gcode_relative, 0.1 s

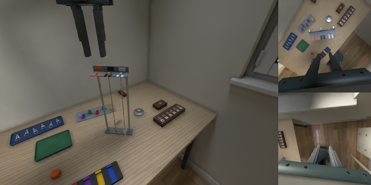R 515 -479 493, 0 0 -100, -68 -73 0, 37. L 438 298 486, 1 0 -100, 28 -96 0, 37. Base. Camera 137 33 562, 80 32 -50, 37 -93 0

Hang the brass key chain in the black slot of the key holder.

T2 G91 G1 X-0.8 Y-0.8 Z-0.1
